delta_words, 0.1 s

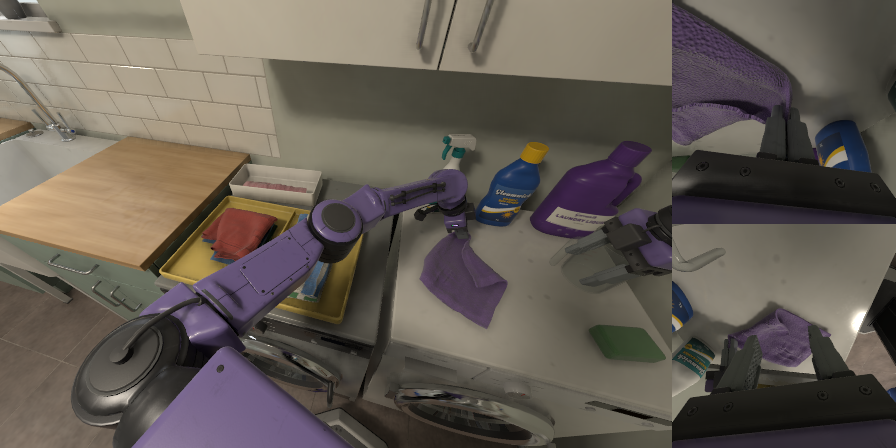R 485 394 269, -20 96 19, -10 17 -98, 56. L 376 536 479, 52 85 2, 25 -17 95, 6. Base. Head 32 46. Camera 573, 0 72 69, 100 0 0

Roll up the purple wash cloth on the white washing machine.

R right 1 near 1 tipaway 0 L right 2 up 1 near 1 tipaway 0 open 1 B500500500
